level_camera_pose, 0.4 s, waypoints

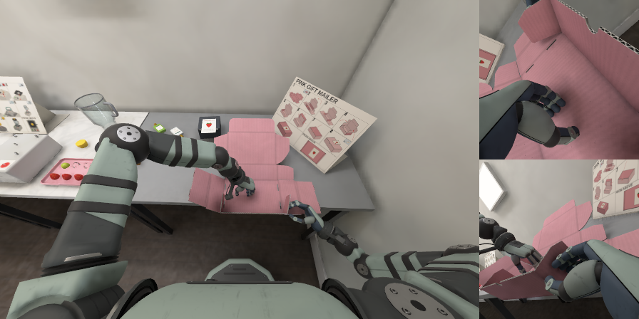R 193 603 212, -100 6 6, 5 -10 99, 20, tips 14 30 102, 17 58 104, 3 67 104, -11 72 102. L 14 633 306, -24 97 -4, -96 -24 -16, 35, tips 12 -16 104, 18 -63 105, 3 -63 105, -10 -64 103. Base. Head 0 52. Camera 1453, 0 79 62, 100 0 0
R548651303400506506505490599020t500500500i500500500m500500500r500500500 L503658327476597496404476484035t500500500i500500500m500500500r500500500 B500500500 E500500

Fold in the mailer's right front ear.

R539652306400507504502480598024t499494503i500498501m500494501r500493500 L503660327474597496405474484044i500483500
